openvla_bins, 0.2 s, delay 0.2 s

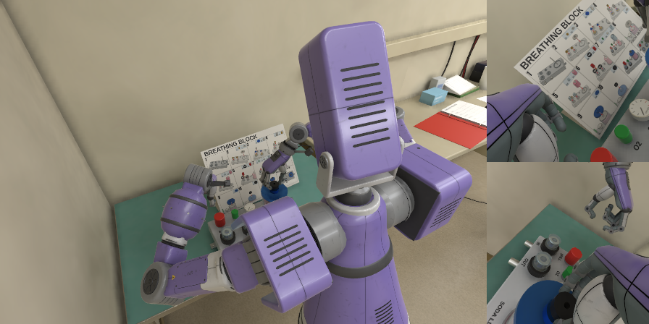R 121 85 1049, 8 80 60, -93 27 -24, 28, tips 15 25 124, 24 69 126, 6 68 125, -10 41 58. L -108 134 984, 7 79 61, 5 61 -79, 19, tips 17 -23 107, 17 -70 108, 6 -44 74, -10 -40 66. Base. Camera 910, -7 -79 -61

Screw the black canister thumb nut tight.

129 129 127 131 169 158 36 128 128 128 128 128 128 128 128 128 128 128 128 128 128 128 128 128 128 53 128 128 128 128 128 128 128 128 128 128 128 128 128 128 128
